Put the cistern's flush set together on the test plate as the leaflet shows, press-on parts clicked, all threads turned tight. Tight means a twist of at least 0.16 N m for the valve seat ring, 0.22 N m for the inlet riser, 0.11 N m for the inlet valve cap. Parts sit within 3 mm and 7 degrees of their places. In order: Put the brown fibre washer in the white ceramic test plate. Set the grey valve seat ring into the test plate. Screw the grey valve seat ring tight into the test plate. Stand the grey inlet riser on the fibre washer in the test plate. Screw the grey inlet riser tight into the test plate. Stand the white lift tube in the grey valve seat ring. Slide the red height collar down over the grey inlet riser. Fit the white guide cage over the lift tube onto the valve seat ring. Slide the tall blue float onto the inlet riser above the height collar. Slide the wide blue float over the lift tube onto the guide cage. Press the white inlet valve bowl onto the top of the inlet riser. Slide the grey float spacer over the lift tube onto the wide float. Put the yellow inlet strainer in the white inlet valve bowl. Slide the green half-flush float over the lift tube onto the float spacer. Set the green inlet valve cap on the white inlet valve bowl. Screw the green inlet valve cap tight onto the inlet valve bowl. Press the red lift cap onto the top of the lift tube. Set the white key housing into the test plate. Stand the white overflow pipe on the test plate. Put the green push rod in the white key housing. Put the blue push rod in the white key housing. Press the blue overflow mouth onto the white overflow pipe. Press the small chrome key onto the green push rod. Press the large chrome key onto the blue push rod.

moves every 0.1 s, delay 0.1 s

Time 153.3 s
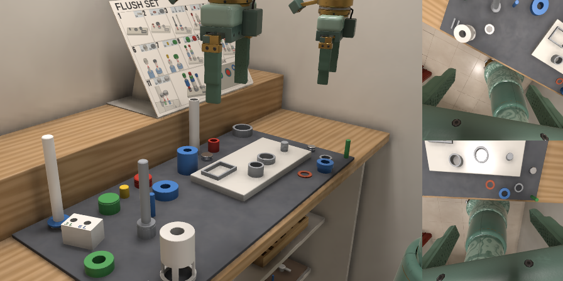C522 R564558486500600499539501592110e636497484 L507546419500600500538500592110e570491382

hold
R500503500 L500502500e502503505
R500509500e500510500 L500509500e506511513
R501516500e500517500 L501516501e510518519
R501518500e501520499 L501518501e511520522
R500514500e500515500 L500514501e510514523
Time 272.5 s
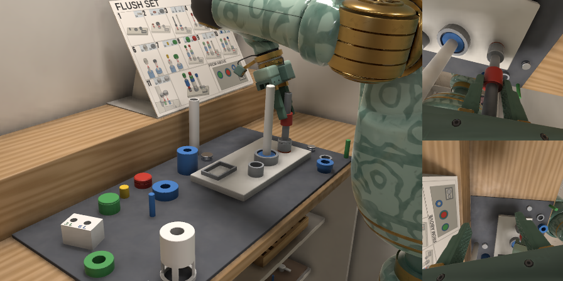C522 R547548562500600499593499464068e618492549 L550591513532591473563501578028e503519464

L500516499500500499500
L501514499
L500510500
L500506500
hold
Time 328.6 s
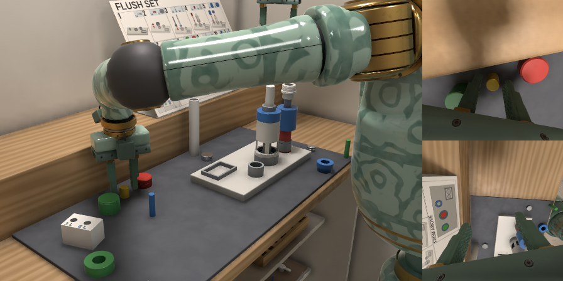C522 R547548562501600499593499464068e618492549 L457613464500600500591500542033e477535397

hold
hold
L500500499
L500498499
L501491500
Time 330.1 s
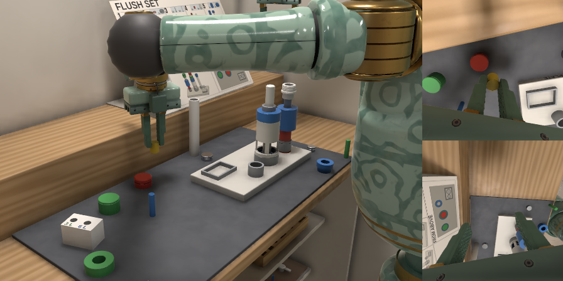C522 R547548562501600499593499464068e618492549 L473593481499600500591501542019e476527407

L540477535
L541477532
L543476530
L545476527
L546477525
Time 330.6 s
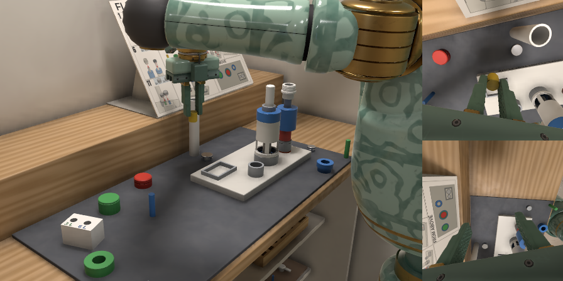C522 R547548562501600499593499464068e618492549 L495581498499600500591501542019e479520425

L547477522
L548476519
L550476516
L551477514
L551478513500501500500
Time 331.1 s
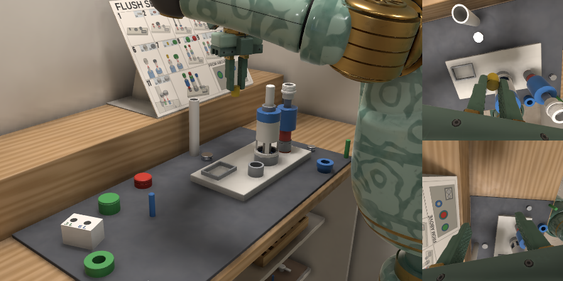C522 R547548562501600499593499464068e618492549 L520569508499600500591501542019e486510441

L551478511
L552478510
L550480508
L538489506
L523499503
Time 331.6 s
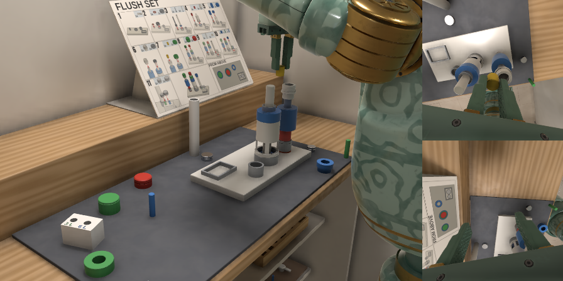C522 R547548562501600499593499464068e618492549 L546559512498600500591502542019e499499455

L510503501
hold
hold
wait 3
L499500499
hold
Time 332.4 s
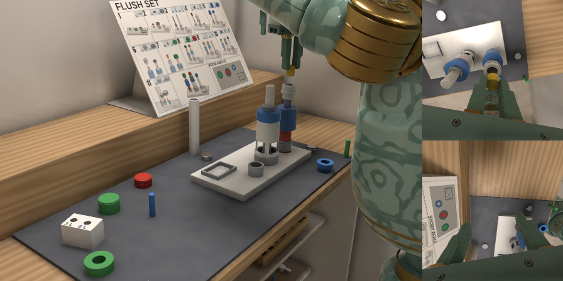C522 R547548562501600499593499464068e618492549 L550560513499600500591501542019e503498458

hold
hold
L501505500
L501511500
L501512500
L501510500
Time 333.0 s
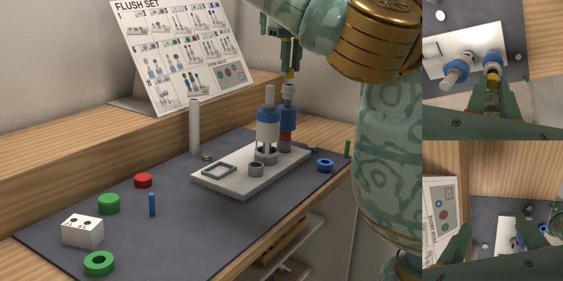C522 R547548562501600499593499464068e618492549 L550562513499600500591501542019e502499458

L500508499
L500507499
L500507499
L500507499
L501506500
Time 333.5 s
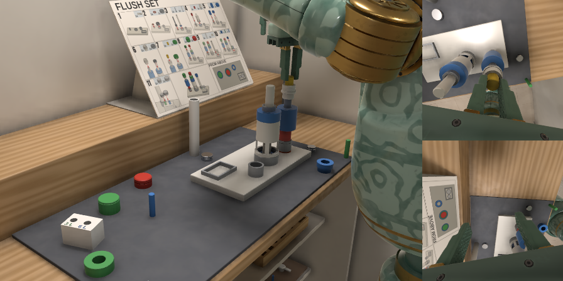C522 R547548562501600499593499464068e618492549 L550566513499600500591501542019e502502459

L501504500
hold
hold
hold
L500499499500500500512
hold
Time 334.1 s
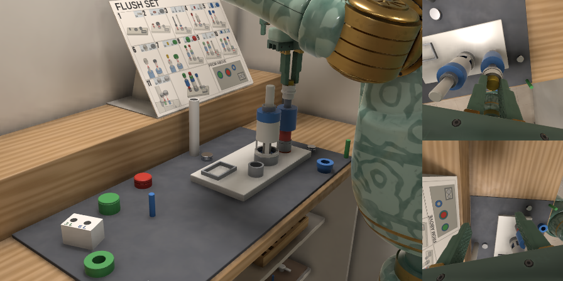C522 R547548562501600499593499464068e618492549 L550568513499600500591501542019e502503459

hold
L500500500
L500495500
L501485500
L498472497
